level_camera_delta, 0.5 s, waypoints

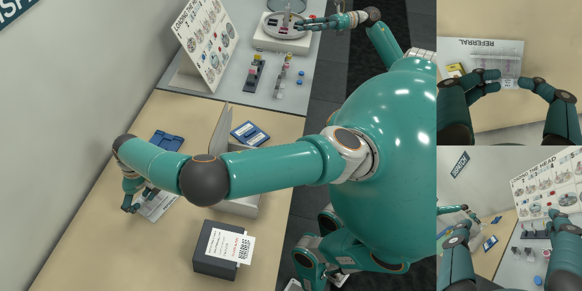R 321 687 1180, -98 7 -18, -13 43 89, 126, tips 0 -75 146, 12 74 147, -12 74 147. L -217 894 573, 1 100 -2, -58 -1 -81, 25, tips 0 22 129, 12 -20 130, -12 -20 130. Base. Camera 925, 0 75 66, 100 0 0

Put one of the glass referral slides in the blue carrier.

R500500500500500500500 L507519497497500495500t500500500i500500500m500500500 B500500500
